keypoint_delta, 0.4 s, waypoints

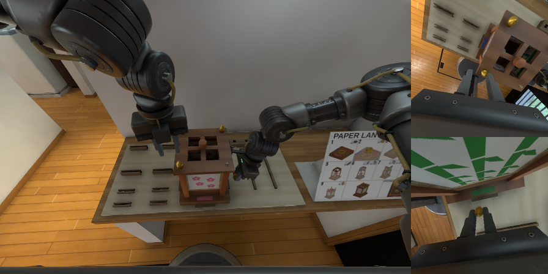R 125 569 301, -24 97 -1, -4 0 100, 17. L -99 324 249, 0 100 0, 97 0 24, 32. Base. Head 0 48. Camera 657, 0 74 67, 100 1 0

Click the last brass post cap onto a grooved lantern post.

R499446502501499515502500481 L422528542481499529520499470 B500500500 E499500
